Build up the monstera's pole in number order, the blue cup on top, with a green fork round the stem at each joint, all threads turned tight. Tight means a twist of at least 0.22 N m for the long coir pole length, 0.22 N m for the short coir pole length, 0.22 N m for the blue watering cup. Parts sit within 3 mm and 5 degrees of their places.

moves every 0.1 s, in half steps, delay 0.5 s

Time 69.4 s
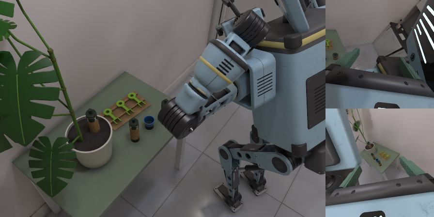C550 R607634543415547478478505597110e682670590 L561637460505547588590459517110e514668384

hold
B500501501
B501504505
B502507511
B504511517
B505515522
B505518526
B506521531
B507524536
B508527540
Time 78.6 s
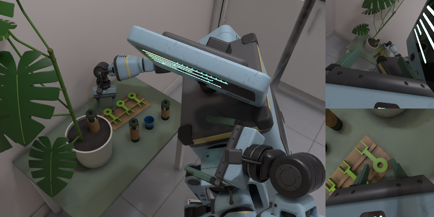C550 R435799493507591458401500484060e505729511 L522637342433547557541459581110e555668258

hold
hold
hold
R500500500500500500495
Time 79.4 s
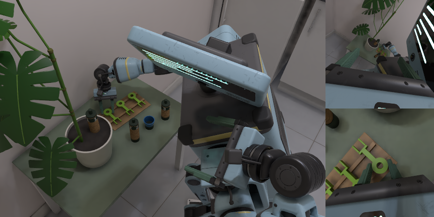C550 R435802493507591458401500484043e505730510 L522637342433547557541459581110e555668258

R506422495500504500500e524492532
R513406489498510499500e531492536
R517400483498516499500
R524402473498522499500
R530410465498528499500
R535418461498534499500
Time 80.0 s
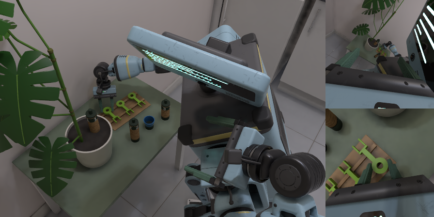C550 R435794493506591458401500485043e508728514 L522637342433547557541459581110e554668258

R535430461498536499500
R533440460498536499500
R533448460498536499500
R533452460500536497500
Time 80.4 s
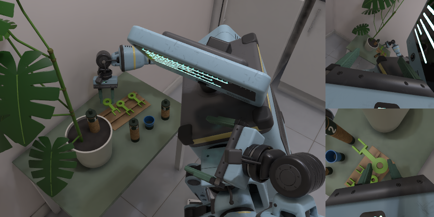C550 R439773488500591458400500499043e516726524 L522637342433547557541459581110e554668258

R531454460498536499500
R528456461500536500500e506504502
R525456461500536500500e496506495
R522456459498536499500
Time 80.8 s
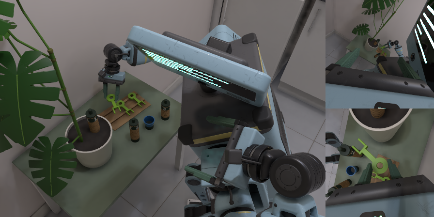C550 R446758480489591459403500526043e524724529 L522637342433547557541459581110e554668258

R516458460498536499500
R511460461501536498500
R505462459500536500500
R499464457498536499500e451494472
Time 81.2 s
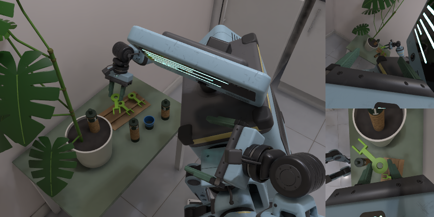C550 R453748471478591464414500551043e525725530 L522637342433547557541459581110e555668258

R487466456498536499500e441476475
R474470457500536500500e434462475
R460478457498534499500e433458470
R450482460498532499500e437458468
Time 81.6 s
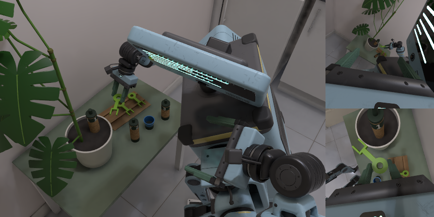C550 R456738462469591472432499573043e519725525 L522637342433547557541459582110e555668258

R458488470500524500500e454466472
R472494480500514500500e473478483
R484496491499508502500
R492498497
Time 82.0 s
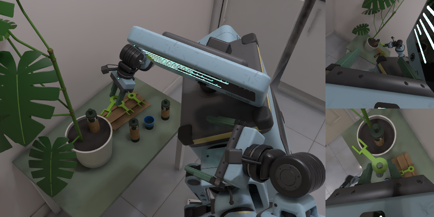C550 R452731453463591481454500589043e505719519 L522637342433547557541459582110e555668258

hold
R498500499500500500500
hold
hold
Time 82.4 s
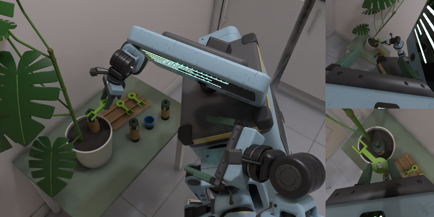C550 R444729447460591487468500595043e498713515 L522637342433547557541459582110e555668258

hold
R478500507500502500500
R457502511500504500500
R450504501
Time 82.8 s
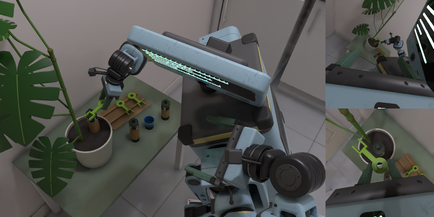C550 R443729446460591487469500595043e497713515 L522637342433547557541459581110e555668258

R452504488500502500500
R462502478
R473504473
R485514480
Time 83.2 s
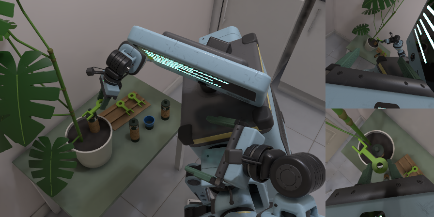C550 R438729448460591488471500596043e496713514 L522637342433547557541459581110e555668258

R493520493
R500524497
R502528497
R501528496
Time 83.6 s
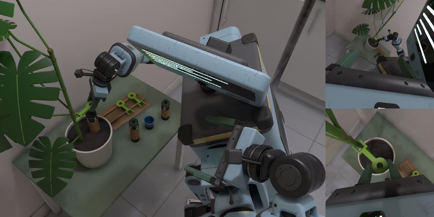C550 R430730444460591488471500596043e492712508 L522637342433547557541459581110e555668258

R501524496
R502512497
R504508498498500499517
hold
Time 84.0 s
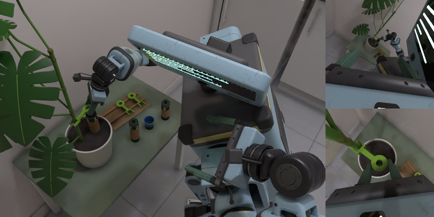C550 R429734443459591489472499596043e492714508 L522637342433547557541459582110e554668258

hold
hold
hold
R500500500
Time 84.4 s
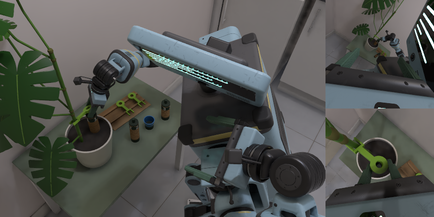C550 R429738443459591489472500596050e493715508 L522637342433547557541459582110e555668258

hold
hold
hold
hold
